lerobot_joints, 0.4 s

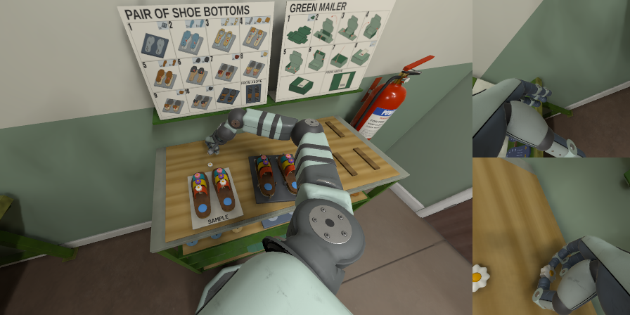R joints 83 60 96 95 57 23 -65, 573 -308 901, 1 -1 -100, 100 4 1, 9, tips 15 24 91, 15 53 92, 5 37 55, -9 34 49. L joints 158 -10 -54 118 -50 -14 -13, 450 357 1105, 0 0 -100, -100 0 0, 81, tips 13 10 103, 18 -89 104, 3 -89 105, -11 -90 102. Torso joints 723. Base. Head -41 49. Camera 114 -52 1452, 49 -43 -76, -66 -75 0
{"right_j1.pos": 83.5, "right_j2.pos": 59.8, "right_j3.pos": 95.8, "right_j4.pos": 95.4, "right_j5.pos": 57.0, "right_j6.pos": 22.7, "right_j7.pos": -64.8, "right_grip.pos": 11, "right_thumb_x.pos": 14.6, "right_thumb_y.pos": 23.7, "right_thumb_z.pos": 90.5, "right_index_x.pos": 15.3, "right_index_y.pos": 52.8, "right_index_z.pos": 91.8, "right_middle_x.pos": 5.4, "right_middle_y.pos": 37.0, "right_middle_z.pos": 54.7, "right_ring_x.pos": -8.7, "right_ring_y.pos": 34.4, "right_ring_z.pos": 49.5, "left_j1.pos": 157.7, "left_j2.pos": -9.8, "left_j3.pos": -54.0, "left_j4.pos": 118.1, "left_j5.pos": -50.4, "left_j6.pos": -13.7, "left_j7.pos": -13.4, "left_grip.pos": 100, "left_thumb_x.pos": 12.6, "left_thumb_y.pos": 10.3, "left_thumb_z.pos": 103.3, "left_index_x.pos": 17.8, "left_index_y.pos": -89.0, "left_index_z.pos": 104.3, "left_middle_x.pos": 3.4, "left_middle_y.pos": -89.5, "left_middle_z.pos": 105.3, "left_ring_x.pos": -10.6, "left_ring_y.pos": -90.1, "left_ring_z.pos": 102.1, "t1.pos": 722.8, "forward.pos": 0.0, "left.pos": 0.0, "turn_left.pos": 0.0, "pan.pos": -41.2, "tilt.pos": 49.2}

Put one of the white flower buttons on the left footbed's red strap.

{"right_j1.pos": 87.6, "right_j2.pos": 78.6, "right_j3.pos": 96.6, "right_j4.pos": 114.3, "right_j5.pos": 58.5, "right_j6.pos": 12.0, "right_j7.pos": -72.7, "right_grip.pos": 7, "right_thumb_x.pos": 14.6, "right_thumb_y.pos": 24.7, "right_thumb_z.pos": 89.5, "right_index_x.pos": 15.3, "right_index_y.pos": 49.8, "right_index_z.pos": 90.8, "right_middle_x.pos": 5.4, "right_middle_y.pos": 36.9, "right_middle_z.pos": 55.7, "right_ring_x.pos": -8.7, "right_ring_y.pos": 34.9, "right_ring_z.pos": 50.0, "left_j1.pos": 157.6, "left_j2.pos": -9.8, "left_j3.pos": -54.0, "left_j4.pos": 118.1, "left_j5.pos": -50.4, "left_j6.pos": -13.7, "left_j7.pos": -13.4, "left_grip.pos": 100, "left_thumb_x.pos": 12.6, "left_thumb_y.pos": 10.3, "left_thumb_z.pos": 103.3, "left_index_x.pos": 17.8, "left_index_y.pos": -89.0, "left_index_z.pos": 104.3, "left_middle_x.pos": 3.4, "left_middle_y.pos": -89.5, "left_middle_z.pos": 105.3, "left_ring_x.pos": -10.6, "left_ring_y.pos": -90.1, "left_ring_z.pos": 102.1, "t1.pos": 722.8, "forward.pos": 0.0, "left.pos": 0.0, "turn_left.pos": 0.0, "pan.pos": -41.2, "tilt.pos": 49.2}
